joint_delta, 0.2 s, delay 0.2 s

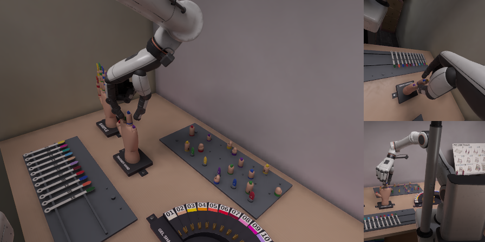R joints -31 40 77 1 105 -163, 472 387 194, -4 4 -100, -88 48 5, 12, tips 21 42 176, 22 90 178, 9 61 104, -14 57 93, -30 55 84. Torso joints 519. Base. Camera 372 -213 548, 34 77 -54, 92 -40 2

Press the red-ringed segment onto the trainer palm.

R503485467480545515493t500504500i500494500m500501501r500500501l501500501 B500500500
